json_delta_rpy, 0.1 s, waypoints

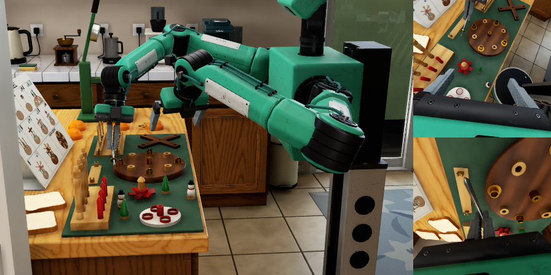R 657 21 98, 7 38 -92, -97 -19 -15, 5. L 477 258 234, 21 -57 -79, -94 -34 0, 110. Base. Camera 529 1628 632, -9 -95 -30, -100 10 1

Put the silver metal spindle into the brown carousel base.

{"right": {"position": {"x": -73.2, "y": -9.4, "z": 39.3}, "rotation": {"roll": -40.8, "pitch": -10.3, "yaw": 21.9}, "grip": 0.00}, "left": {"position": {"x": 0.5, "y": 0.2, "z": -0.7}, "rotation": {"roll": 0.0, "pitch": 0.5, "yaw": 0.1}}, "base": {"forward": 0.3, "left": -0.4, "turn_left": 0.0}}
